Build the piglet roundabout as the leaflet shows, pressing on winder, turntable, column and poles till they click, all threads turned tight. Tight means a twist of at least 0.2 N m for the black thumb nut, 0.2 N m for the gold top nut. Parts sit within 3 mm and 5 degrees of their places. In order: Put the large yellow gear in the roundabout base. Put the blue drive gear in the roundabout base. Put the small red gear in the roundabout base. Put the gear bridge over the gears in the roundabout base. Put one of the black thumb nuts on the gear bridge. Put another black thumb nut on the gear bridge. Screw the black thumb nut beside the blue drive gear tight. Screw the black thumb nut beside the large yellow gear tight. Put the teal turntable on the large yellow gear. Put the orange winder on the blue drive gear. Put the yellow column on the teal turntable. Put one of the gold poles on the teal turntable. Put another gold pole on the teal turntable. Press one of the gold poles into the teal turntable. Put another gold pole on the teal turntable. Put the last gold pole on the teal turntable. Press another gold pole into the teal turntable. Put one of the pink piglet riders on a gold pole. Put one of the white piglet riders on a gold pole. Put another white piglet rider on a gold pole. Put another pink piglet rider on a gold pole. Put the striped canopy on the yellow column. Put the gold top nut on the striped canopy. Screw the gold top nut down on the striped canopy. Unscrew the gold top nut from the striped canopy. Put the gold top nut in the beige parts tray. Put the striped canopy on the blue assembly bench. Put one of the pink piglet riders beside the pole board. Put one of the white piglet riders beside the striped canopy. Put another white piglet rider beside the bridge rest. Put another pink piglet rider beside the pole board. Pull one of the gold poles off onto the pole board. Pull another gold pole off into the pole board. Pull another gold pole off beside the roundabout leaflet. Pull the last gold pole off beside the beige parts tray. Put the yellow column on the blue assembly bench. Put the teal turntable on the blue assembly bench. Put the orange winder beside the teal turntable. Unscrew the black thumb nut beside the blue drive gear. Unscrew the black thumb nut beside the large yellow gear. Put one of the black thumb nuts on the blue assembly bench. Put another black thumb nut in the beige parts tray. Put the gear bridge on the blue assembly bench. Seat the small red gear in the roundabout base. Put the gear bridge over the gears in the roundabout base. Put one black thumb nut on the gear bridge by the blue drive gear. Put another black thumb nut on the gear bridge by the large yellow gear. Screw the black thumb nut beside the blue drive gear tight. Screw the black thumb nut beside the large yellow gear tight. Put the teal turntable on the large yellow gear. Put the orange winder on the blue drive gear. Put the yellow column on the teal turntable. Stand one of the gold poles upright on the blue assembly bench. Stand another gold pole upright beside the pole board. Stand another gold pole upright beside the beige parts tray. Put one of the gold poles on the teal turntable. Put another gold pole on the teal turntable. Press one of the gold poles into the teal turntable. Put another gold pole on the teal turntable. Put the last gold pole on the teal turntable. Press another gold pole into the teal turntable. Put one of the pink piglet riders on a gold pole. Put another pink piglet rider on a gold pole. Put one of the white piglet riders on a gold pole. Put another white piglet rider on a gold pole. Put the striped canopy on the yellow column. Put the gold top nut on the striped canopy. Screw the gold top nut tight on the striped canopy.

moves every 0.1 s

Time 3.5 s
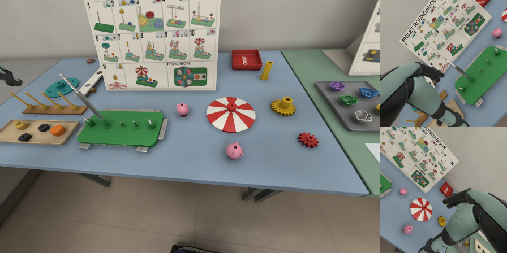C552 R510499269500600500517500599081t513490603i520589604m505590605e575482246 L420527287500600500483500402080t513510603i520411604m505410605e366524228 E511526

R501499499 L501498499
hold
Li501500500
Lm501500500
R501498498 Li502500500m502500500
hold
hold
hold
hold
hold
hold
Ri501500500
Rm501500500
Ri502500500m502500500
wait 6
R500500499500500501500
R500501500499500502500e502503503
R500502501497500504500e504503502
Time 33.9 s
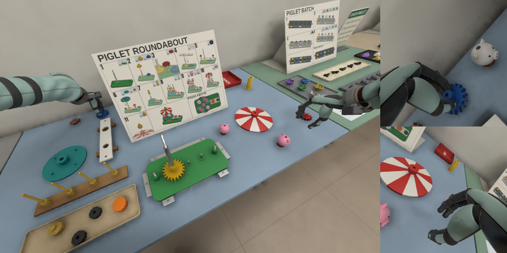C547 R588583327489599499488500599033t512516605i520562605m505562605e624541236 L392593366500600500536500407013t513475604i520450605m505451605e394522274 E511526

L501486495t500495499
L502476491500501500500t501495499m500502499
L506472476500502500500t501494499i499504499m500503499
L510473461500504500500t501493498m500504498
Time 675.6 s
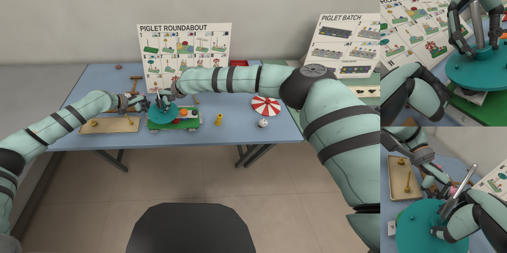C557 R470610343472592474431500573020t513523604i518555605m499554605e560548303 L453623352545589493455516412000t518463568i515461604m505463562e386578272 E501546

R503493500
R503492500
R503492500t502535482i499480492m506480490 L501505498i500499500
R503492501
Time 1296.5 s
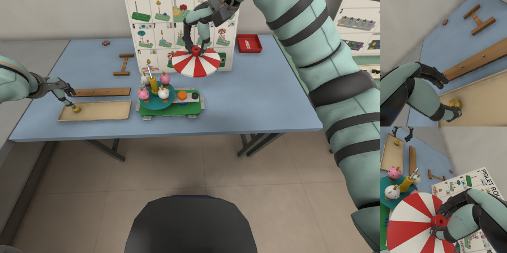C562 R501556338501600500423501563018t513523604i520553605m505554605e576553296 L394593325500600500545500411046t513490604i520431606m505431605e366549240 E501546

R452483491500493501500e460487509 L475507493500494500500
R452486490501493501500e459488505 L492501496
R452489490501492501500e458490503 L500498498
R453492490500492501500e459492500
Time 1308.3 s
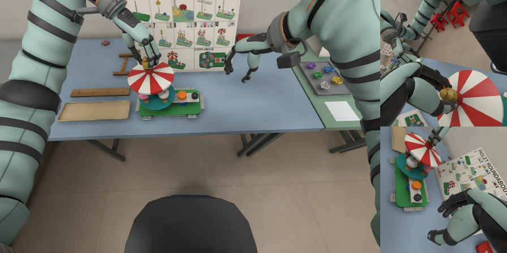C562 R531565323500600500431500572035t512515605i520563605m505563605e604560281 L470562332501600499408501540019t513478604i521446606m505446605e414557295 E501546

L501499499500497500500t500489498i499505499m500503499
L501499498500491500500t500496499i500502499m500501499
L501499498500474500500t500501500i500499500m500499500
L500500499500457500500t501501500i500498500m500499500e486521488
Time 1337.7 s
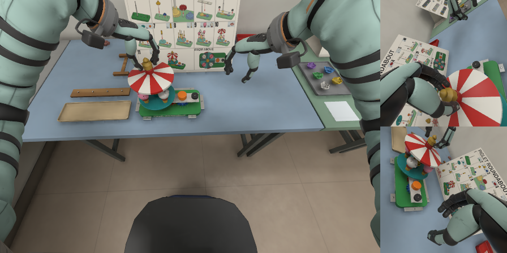C562 R531565323500600500431500572035t512515605i520563605m505563605e604560281 L470562332499600499429499429029t514482604i520440605m505439605e398556287 E501546

L501498499501447500500e502469506
L501498499501447500500
L501498499500447499500t499500500
L501498498500447499500
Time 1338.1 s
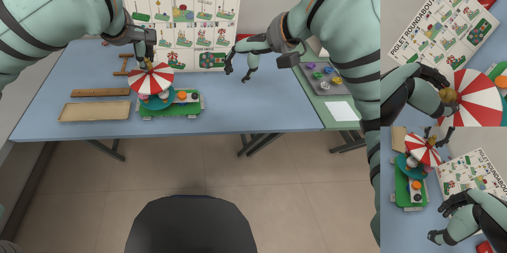C562 R531565323500600500431500572035t512515605i520563605m505563605e604560281 L470563332500600499503499400030t513482604i520440605m505439605e401539290 E501546

L500497499500451500500
L499496499501470500500
L500497499501489500500
hold
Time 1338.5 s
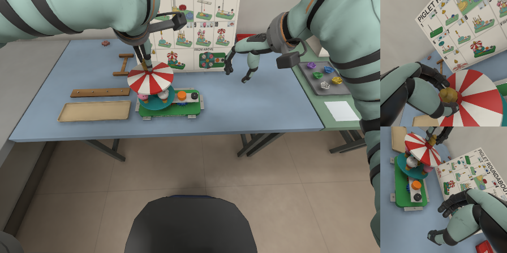C562 R531565323500600500431500572035t512515605i520563605m505563605e604560281 L469562332500600500548501412030t513482604i520440605m505439605e408523292 E501546

hold
hold
hold
L500499498t500495500i500503500m500505500
hold
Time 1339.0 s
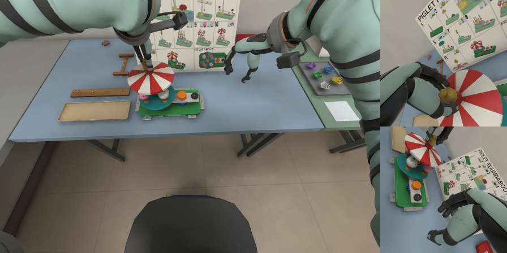C562 R531565323500600500431500572035t512515605i520563605m505563605e604560281 L470562332500600500548500412029t513481604i520440605m505440605e408523292 E501546

L499499498
L500499498499504500500t500496500i500503501m500499500
L501499498499523500500i500503501e486533500
L500499498500544499500t500499499i500499500m500502499
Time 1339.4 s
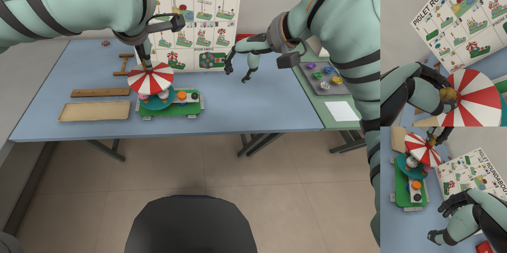C562 R531565323500600500431500572035t512515605i520563605m505563605e604560281 L470562331500600499534499406022t513476604i520443606m505440606e405529292 E501546

L498500498500552499500t500495499i499502499m500506499
L498499499500554500500t500490497i499505498m500508498
L499499499501554500500t500488497e491549490
L500499499501554500500t500488497i500506499m500507498
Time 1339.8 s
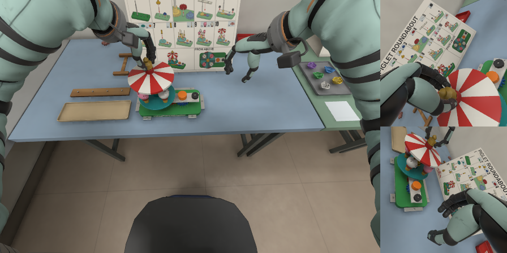C562 R531564323500600500431500572035t512515605i520563605m505563605e604560281 L470562331499600499456499410020t514476604i520443605m505443605e397551287 E501546

L500499499500554500500m500507498e508531499
L501499499500554499500
L501499499500554500500e520511510
L501499499500554500500
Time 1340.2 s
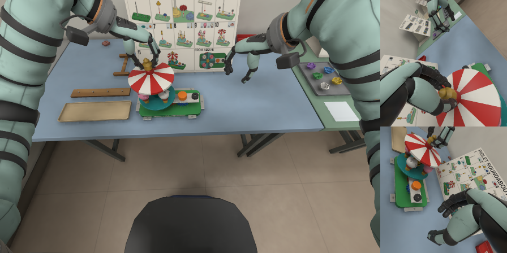C562 R531565323500600500431500572035t512515605i520563605m505563605e604560281 L469563331500600500404499472019t514476604i520444605m505443605e402561288 E501546

L502498499500555500500
L502498498500551500500
L502498498501531500500
hold
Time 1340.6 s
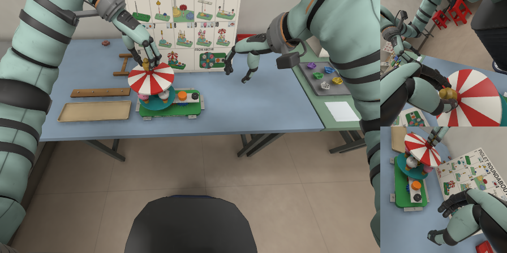C562 R531565323500600500431500572035t512515605i520563605m505563605e604560280 L469563331501600500408501539019t514477605i520445605m505444605e410555293 E501546

L501498498500502501500
hold
Lt499486496i499502499
L501498498501499501500t499489497m500504499
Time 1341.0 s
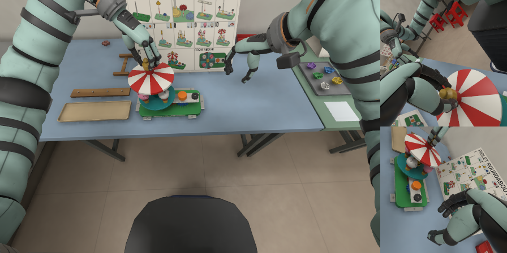C562 R531565323500600500431500572035t512515605i520563605m505563605e604560281 L469563331501600500409501540019t514477605i520445605m505444605e411554294 E501546

L501498498500497501500t500496499i500501500m500501500e503505501
L502499498500491501500t500501500i501500500m500499500
L502499498500473501500t500501500i500499500
L501498498500456501500t500501500i500498500m500498500
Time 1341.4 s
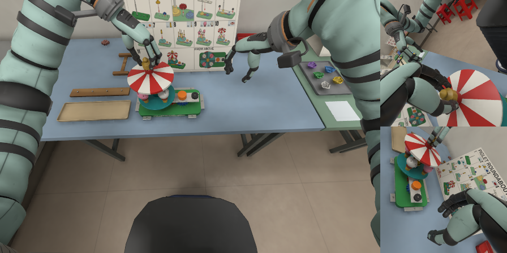C562 R531564323500600500431500572035t512515605i520563605m505563605e604559280 L470562331500600500402500521023t513480605i521444605m505444605e408557292 E501546

L499499498500448501500t501501500i500497500m500497500e479512485
L499498498501447500500t501503500i500496500m500496500
L500498499501447500500e483496490
L501499499500448500500t500502500
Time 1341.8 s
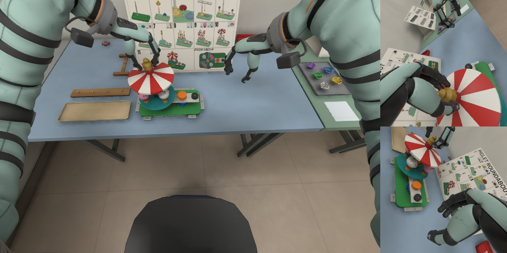C562 R531565323500600500431500572035t512515605i520563605m505563605e604560281 L470563331499600499417499444029t514482605i520441605m505440605e399559287 E501546

L501498499500448500500t499501500i500499500e493477500
L500498499501447499500m501500500
L501498499501447499500t499500500
L501498499500447500500
